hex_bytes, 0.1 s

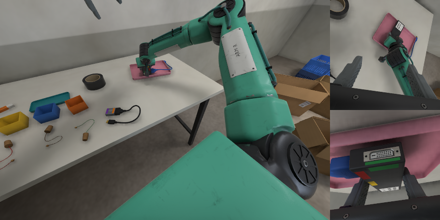R -137 379 758, -19 72 67, -95 3 -31, 56. L -186 39 495, -4 81 58, 73 -38 57, 78. Camera 421, 0 73 68, 100 0 0

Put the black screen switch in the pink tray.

827800826800800800957800800800800800800496
